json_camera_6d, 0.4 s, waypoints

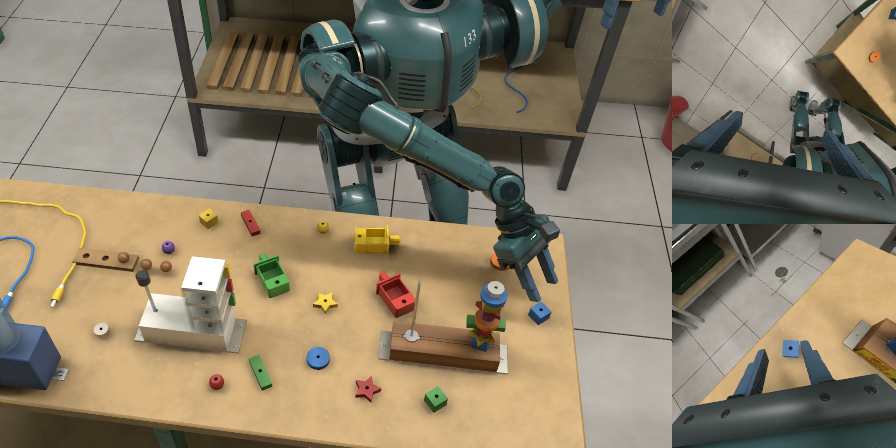R 374 112 1288, 42 85 32, -70 53 -48, 46. L 561 -395 1335, 0 66 75, -93 27 -24, 110. Base. Camera 1114, 0 -66 -75
{"right": {"position": [0.374, 0.112, 1.288], "rotation": [0.580, 0.021, -0.814, -0.696, 0.532, -0.482], "gripper": 0.046}, "left": {"position": [0.561, -0.395, 1.335], "rotation": [0.360, 0.699, -0.618, -0.933, 0.269, -0.239], "gripper": 0.110}, "base": [0.000, 0.000, 0.000]}

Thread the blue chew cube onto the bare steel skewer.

{"right": {"position": [0.379, 0.137, 1.298], "rotation": [0.414, 0.055, -0.909, -0.841, 0.405, -0.359], "gripper": 0.046}, "left": {"position": [0.561, -0.395, 1.335], "rotation": [0.360, 0.699, -0.618, -0.933, 0.269, -0.239], "gripper": 0.110}, "base": [0.000, 0.000, 0.000]}
